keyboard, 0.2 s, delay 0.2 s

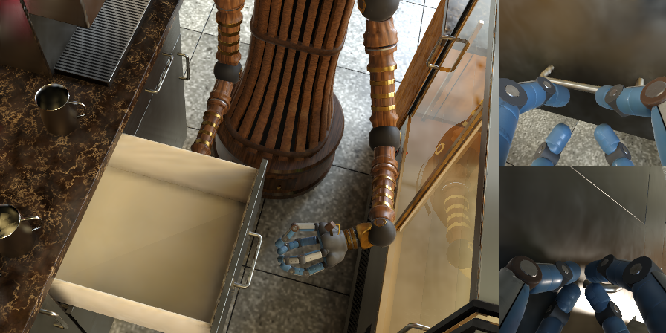R -292 1802 785, -72 39 -58, 29 -59 -76, 14, tips 0 -17 179, 17 0 178, 0 17 179, -17 0 179. L 188 1486 554, -96 24 -17, -28 -61 74, 44, tips 0 32 179, 32 0 179, 0 -32 179, -32 0 179. Camera 2325, 5 87 49, 100 -6 0

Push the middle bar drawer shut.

R> a2 w1 L> x1
